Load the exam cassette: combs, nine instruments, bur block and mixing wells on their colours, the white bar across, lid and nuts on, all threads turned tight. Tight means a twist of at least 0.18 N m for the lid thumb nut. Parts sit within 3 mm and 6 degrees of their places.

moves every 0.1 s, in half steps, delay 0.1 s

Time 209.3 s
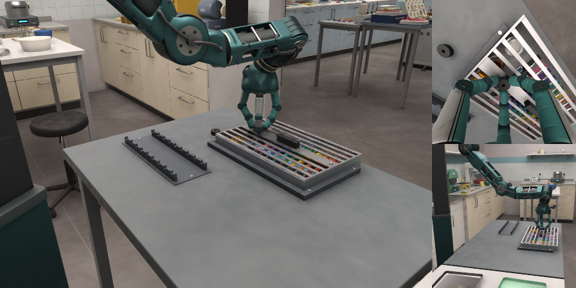C524 R526588469500600500567500426021t500480652i516509652m484509651e479530424

R500500500500602500500
R500500500500602500500t500508496i491495495m509495495
R500500500500602500500t500509496i489494494m511494494
R501498498501602498500
R501498498501602498500
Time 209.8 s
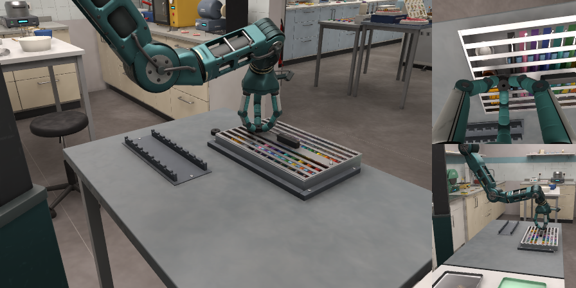C524 R526588469499600500483500402021t500480652i516509651m484509651e466539418

R502498501500594500500t500507497i492495496m508495496
R502498501500560500500t500502499i497498499m503498499
R503498499501524498500t500499500i501500500m499500500
Rt500498500
Rt500498500i501501500m499501500
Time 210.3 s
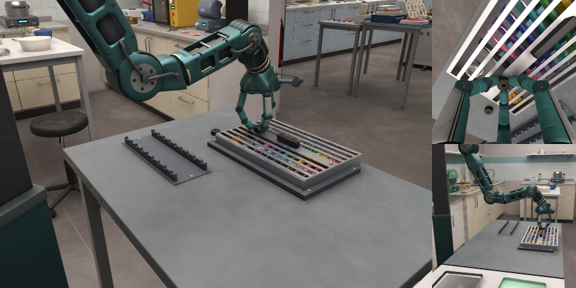C524 R526588469500600501434501425024t500479652i517510652m482510652e461541418

R500500500
R500500500499494502500i501501500m500500499
R498502499499460502500
R498502499500422500500
R500500500500402500500
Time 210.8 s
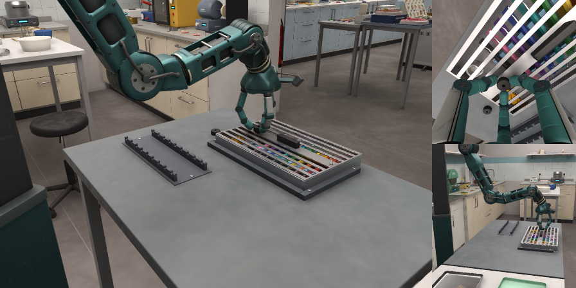C524 R526588469500600500449500414027t500477652i518510652m481511652e464540418

R502500501500398500500i502501500m499500500
R502500501500398500500
R500500500500398500500
R500498500500398500500t500499500
R500500500500398500500t500501501i499499501m500500501
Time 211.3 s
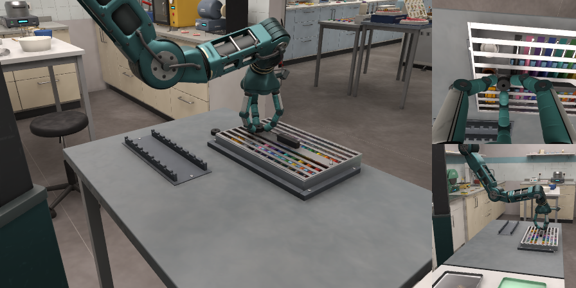C524 R526588469500600500537500407028t500477652i520511652m481511651e476533422

R502500501500398500500t500503501i497498501m502499501
R502500501500406500500t500504501
R499498502501440503500t500500499i497498500m504498500
R500498500499482502500t500503498i497498498m503498498
R500500500500536500500t500507497i492495496m507496496
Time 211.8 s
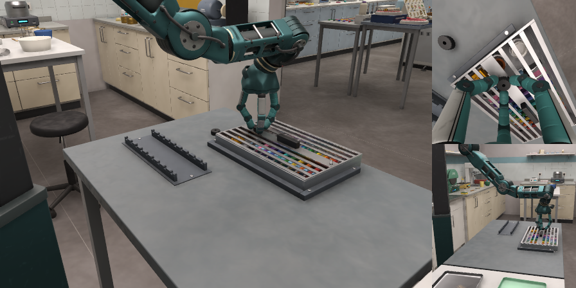C524 R526588469500600500589501455024t500479652i517510653m482510653e485523428

R500500500501578498500t500506498i493496496
R499498497500598500500t500506497i493496496m507496496
R500498500500602500500t500507497i492496496
R500498500500602500500t500508497i491495495m508495496
R500498500501602498500t500509497i490494495m510494496
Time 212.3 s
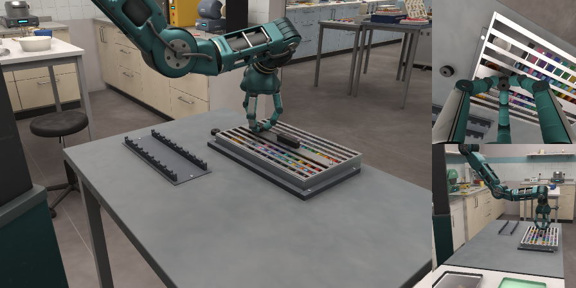C524 R526588469500600500537500407021t500480652i516509652m483510651e474534421

R500498500501602498500t500510496i489493494m511493494
R500498500500602500500
R500498500500602500500
R500498500501596498500
R502498501501562498500
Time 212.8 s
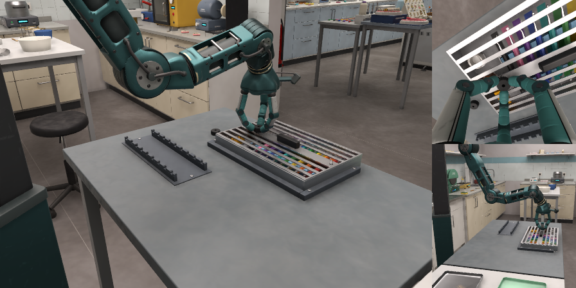C524 R526588469500600500449500414021t500481652i516509652m484509651e462541418

hold
Rt500506497i493496497m507496497
Rt500508497i492496496m508495496
Rt500506498i493496497m507496497
Rt500502499i497499499m503498499
Rt500499500i500500499m500500499
Rt500499500i501501500m499500500
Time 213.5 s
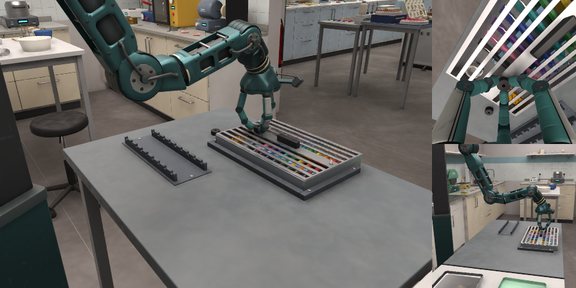C524 R526588469500600500434501425023t500480652i517510652m483510652e461541418

Rt500498500i501501500m499501500
Rt500498500i502501500m499501500
hold
R498500499m500500499
R498500499500494500500
R498500499500460500500
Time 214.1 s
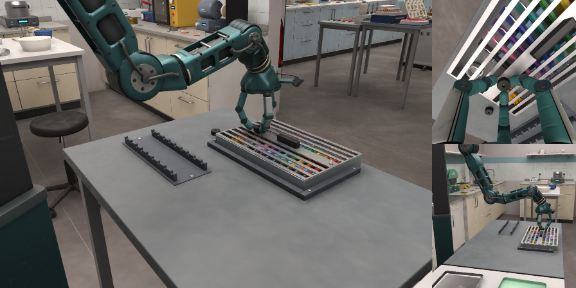C524 R526588469500600500435500424028t500478652i519511652m481511652e461541418

R498502499499422502500t500499500i501501500
R500500500500402500500m499501501
R503500499500398500500t500499500i502501500
R503500499500398500500t500499500
R502500501500398500500
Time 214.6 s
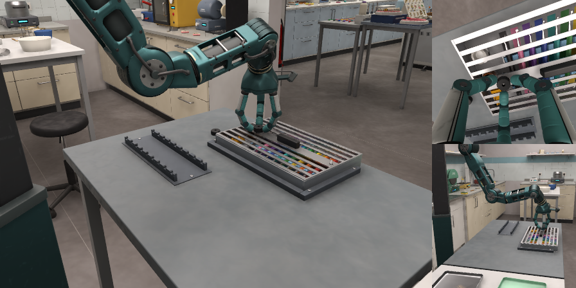C524 R526588469500600500501500400030t500477652i520512652m480512652e471536420

R500500500500400500500m499500500
R500498500500398500500t500502500i499499500m502499500
R502498501500398500500t500505500i497498500m504498500
R501500503500406500500
R499500502499440502500t500504500i497498500m504498500
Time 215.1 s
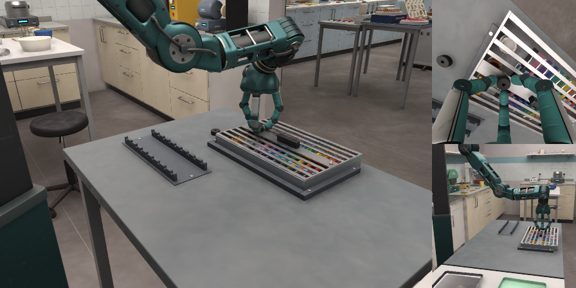C524 R526588469501600500580500440026t500479652i519511652m482511652e484525427

R500500500499482502500t500501500i499499500m501500500
R501500498500536500500t500504498i496498498m505497498
R501500498500578500500t500507496i492495496m509495495
R501500498500600500500t500508496i491495496m510494495
R500498500500604500500i493496497m508496496
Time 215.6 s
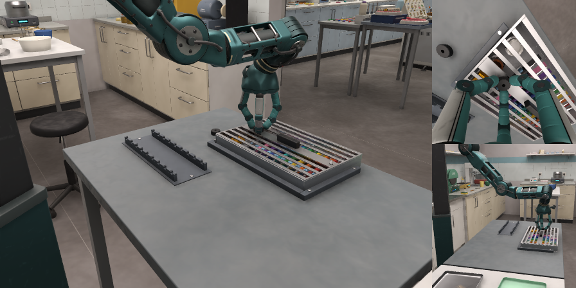C524 R526588469500600500568500426021t500480652i517510651m484509652e479530424

R500498500501602498500t500509497i492495497m508495496
R500498500501600498500t500510496i491495496m510494495
R500498500501602498500t500511496i490494495m511493494
R500498500500602500500
R500498500500602500500m511493494
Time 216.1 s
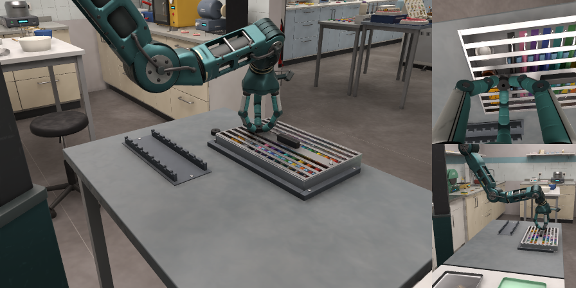C524 R526588469500600500483500401021t500481652i516509651m485509652e466539418

R502498501501596498500t500508496i493495496m509495495
R502498501501562498500t500503499i497498499m503498499
Rt500499500i501500500m499500500
R503498499500504500500t500498500i501501500
Rt500498500i502501500m499501500
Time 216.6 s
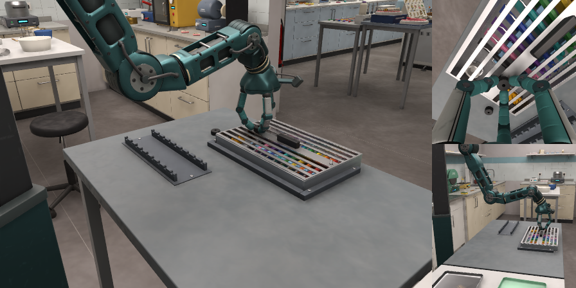C524 R526588469500600500434500425023t500480653i517510652m483510652e461541418

Rt500497500i502501500m499501499
hold
hold
R498500499500492500500m500500499
R498500499500460500500
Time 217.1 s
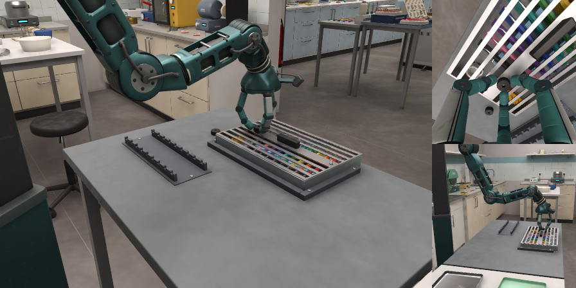C524 R526588469500600500434500425029t500476653i519511652m481511652e462541418

R498502499499424502500m499501500
R500502500500402500500i501501500
R503500499500398500500m498501501
R503498499500398500500
R502498501500398500500t500499500
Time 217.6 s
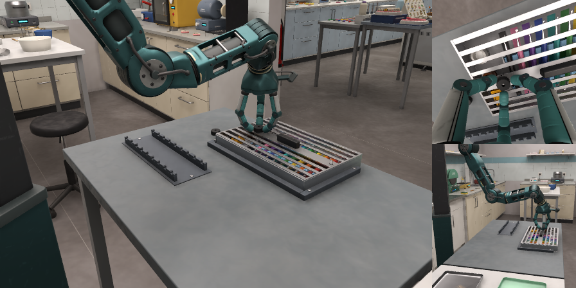C524 R526588469500600500501500400030t500476653i520512652m480512652e471536420

R502500501500398500500i501501501
R502500501500398500500t500503500i499499500m502499500
R502500501500398500500t500505500i496498500m504498500
R499500502500406500500t500505500
R499498502501438503500t500500499i496498500m504498500
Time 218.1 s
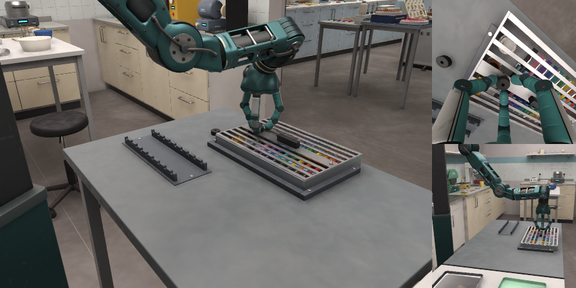C524 R527588469501600500580500439026t500478653i519511652m481511652e484525427

R498498499499482502500t500503499i498499499m502499499
R499500497500538500500t500506497i494497497m506497497
R501500498500578500500
R501500498500598500500t500507497i493496496m506496496
R501498498500604500500t500507497i492495495m507496496
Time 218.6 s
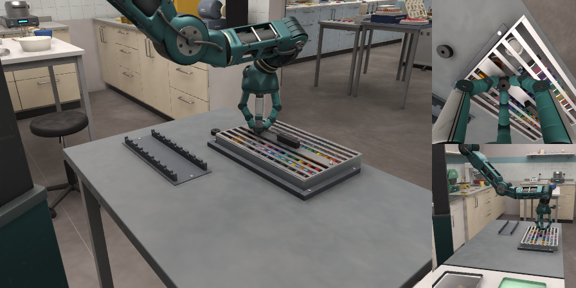C524 R526588469500600500568500427022t500480652i517510652m484509651e480529424

R499498497500604500500t500509497i491494495m508495496
R498498499501604498500t500510496i490494495m509494495
R498498499501604498500i489493495m510494495
R499498497501604498500
R501498498500602500500
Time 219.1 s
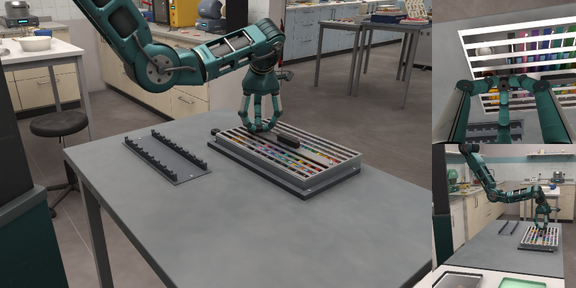C524 R526588469499600500483500401021t500481652i516509651m484509651e466539418

R500498500501596498500
R500498500501564498500
hold
Rt500508496i492495495m508495496
Rt500506497i494496496m506496497
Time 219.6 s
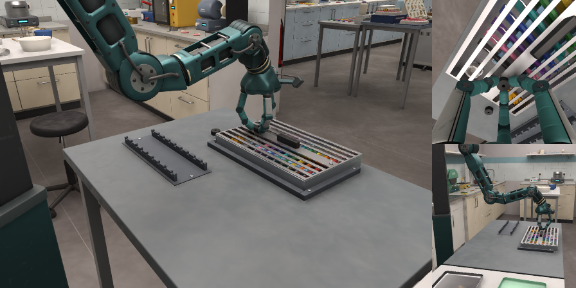C524 R526588469500600501434500425021t500481652i516509652m484509651e461541418

Rt500505498i495497497m505497498
Rt500502499i498499499m502499499
Rt500499500i500500501m499500500
Rt500499500i501500500
Rt500498500i501501500m499501500
Rt500498500i502501500m498501500
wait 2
R500500500500494500500t500499500i501501500
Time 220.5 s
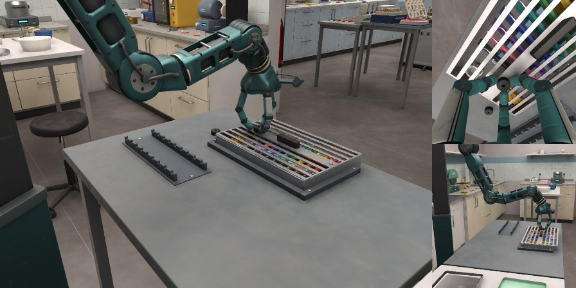C524 R526588469500600500434500425028t500477652i519511652m481511652e461541418

R500500500500460500500t500499500i502501500m499501500
R500500500500424500500
R500500500500402500500t500499500
R500500500500398500500
R502500501500398500500
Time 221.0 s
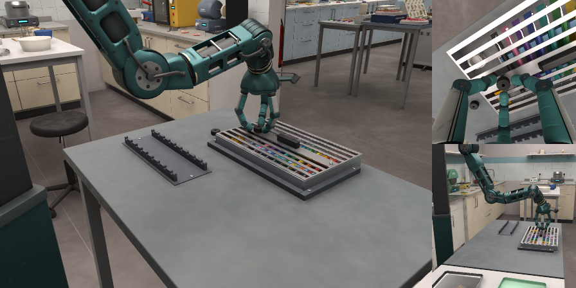C524 R526588469500600500483500401031t500476652i521512652m480512652e468538419

R502500501500398500500
R502498501500398500500
R500498500500398500500t500502501i499499501m501499501
R502498501500398500500t500504501i497498501m503498501
R500500500500404500500t500505500i496498500
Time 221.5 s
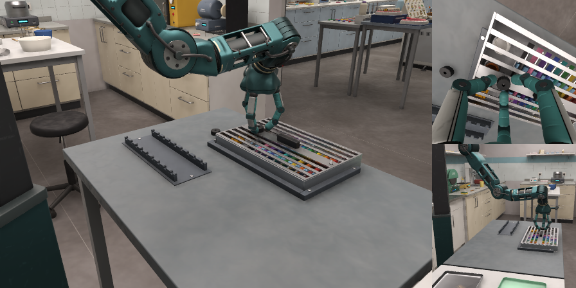C524 R526588469500600500567500426030t500477653i521512652m480512652e482527425

R500500500502438501500t500503500i498499500m502499500
R500500500500484500500t500504498i496498498m504498498
R501500498500538500500t500507496i492495495m508495495
R501500498500578500500t500509495i489494494m510494494
R501498498500598500500t500509496
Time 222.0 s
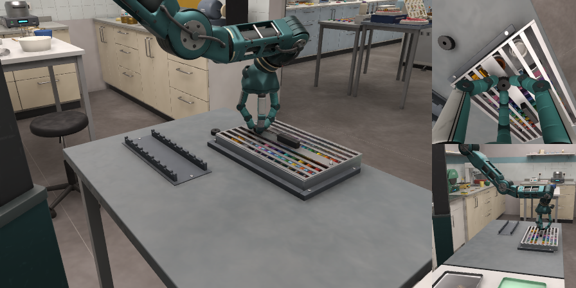C524 R526588469500600500574500433022t500480652i516509651m484509651e482527425

R501498498500602500500t500510496i490494495m509494495
R501498498500604500500m510494495
R501496498500604500500
R501498498501604498500i490494495
R501498498501604498500
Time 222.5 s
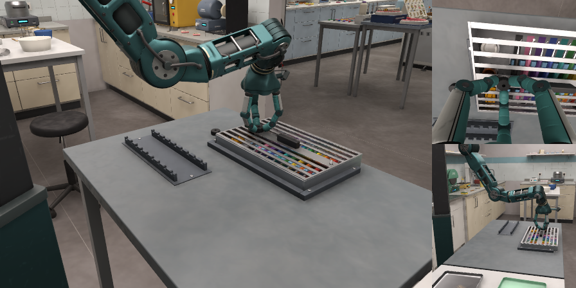C524 R526588469499600499502499400021t500480652i516509651m484509651e469538419

R501496498501604498500
R501496498501596498500t500508496i493495496m508495496
R503496499501560498500t500503499i497498499m503498499
R503496499501524498500t500499500i501500500m499500500
Rt500498500i501501500
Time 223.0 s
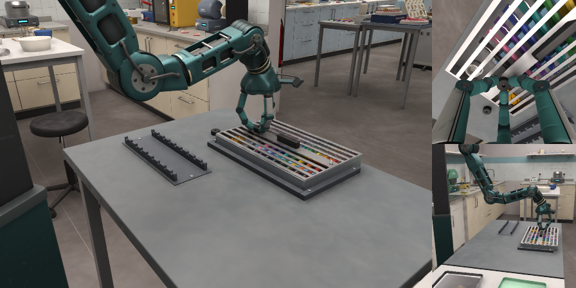C524 R526588469499600500435500424022t500480652i516509651m483510652e462541418

Rt500498500i502501500m499501500
R500500500t500498500m500500499
Rm500500499
hold
R498500499500494500500
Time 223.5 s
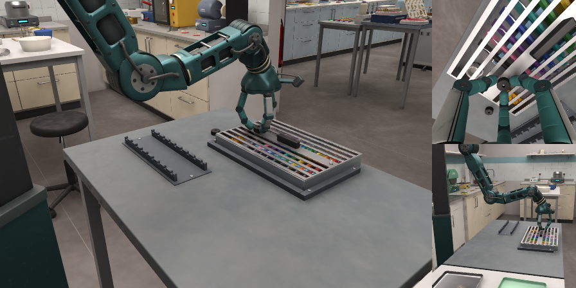C524 R527588469500600501434501425027t500477652i518510652m481511652e462541418

R498500499498460499500
R501500498498422499500
R502500501500402500500i501501500m499500500
R502500501502398501500t500499500m499501501
R502500501500398500500i502501501m498501501
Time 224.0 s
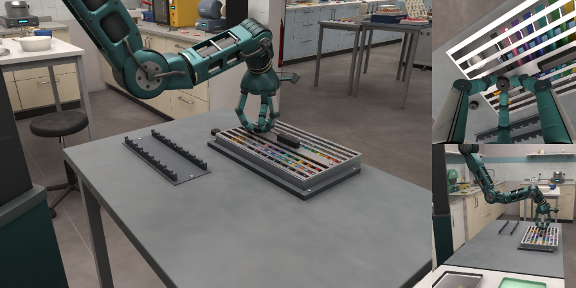C524 R526588469500600500482500402028t500477652i519511652m481511651e468538419

R502500501500398500500i502501501
R500500500500398500500
R500498500500398500500t500502500i498499500m502499500
R502498501500398500500t500505500i496498500m504498500
R502498501499406502500
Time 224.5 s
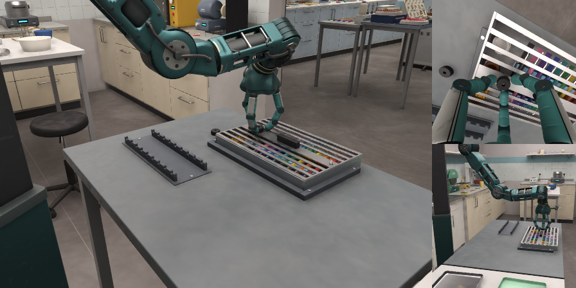C524 R526588469501600500568500426029t500477652i520511652m480511652e481527425

R499500502499440502500t500501500i499499500m501499500
R500500500500484500500t500503498i497498498m503498498
R501500498500536500500t500506497i492495496m508496496
R501500498500578500500t500507497i492495496m508495496
R501498498500598500500t500507497
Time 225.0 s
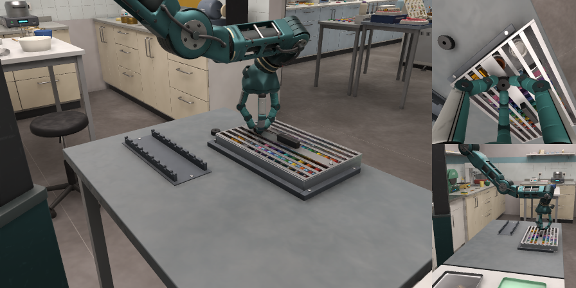C524 R526588469500600500580500440022t500479652i516509651m484509651e482527425

R500498500501602498500t500508497i492495496m508495496
R500498500501602498500t500509497i491495496m509495496
R500498500500602500500t500510496i490494495m511494495
R500498500500602500500i489493494m511493494
R500498500501602498500
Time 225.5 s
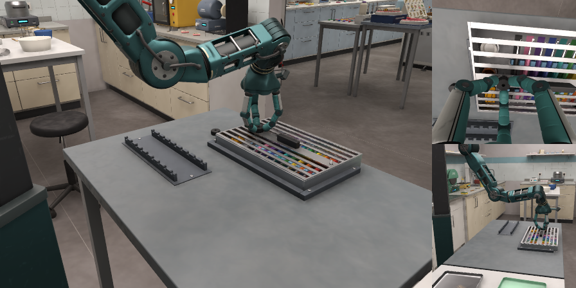C524 R526588469499600499501499400021t500480652i516509651m484509651e469538419

R501498498501602498500m511493494
R503498499501596498500m511493494
R502498501501562498500
hold
hold
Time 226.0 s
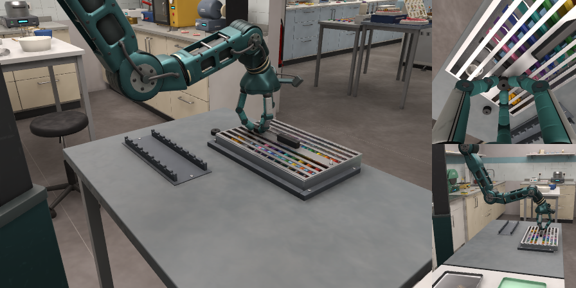C524 R526588469501600500434501425021t500480652i515509651m484509651e461541418

hold
Rt500505498i495497497m506496497
Rt500499500i499500500m501500500
Ri501500500m499500500
Rt500498500i501501500m499501500
Rt500498500i502501500m499501500
